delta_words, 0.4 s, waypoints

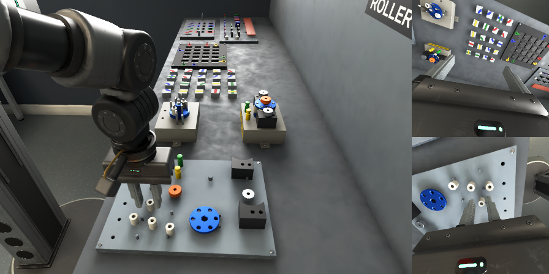R -119 413 328, 0 100 0, -100 0 5, 26. L -14 117 875, 0 100 0, -3 0 100, 110. Base. Camera 449, -1 62 79, 100 2 0

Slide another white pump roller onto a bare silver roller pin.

R left 1 down 10 L right 0 B500500500
